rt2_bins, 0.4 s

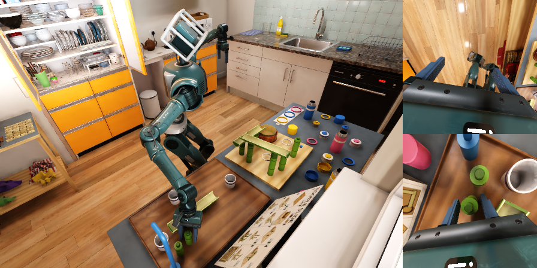R 35 -796 50, -7 -36 -93, -98 21 -1, 47. L 302 359 388, 1 0 -100, 34 -94 1, 110. Base. Camera 131 -1189 896, -2 79 -62, 100 -3 -6

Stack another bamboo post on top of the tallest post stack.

0 128 128 128 128 126 128 199 128 128 128 128 128 128 0 128 128 128
